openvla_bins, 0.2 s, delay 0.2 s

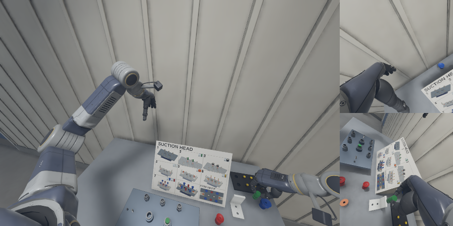R 362 326 463, 0 84 54, -71 -38 59, 5, tips 15 32 124, 16 59 125, 7 45 63, -10 43 56, -22 41 51. L -101 -7 569, 0 85 53, -25 52 -82, 96, tips 15 12 123, 21 -106 124, 4 -106 125, -13 -107 122, -28 -104 102. Base. Camera 767, 0 -84 -54

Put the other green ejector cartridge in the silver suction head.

126 128 127 128 128 128 0 128 128 128 128 128 128 128 128 128 128 128 128 128 128 128 126 128 127 128 128 128 255 128 128 128 128 128 128 128 128 128 128 128 128 128 128 128 108 155 128
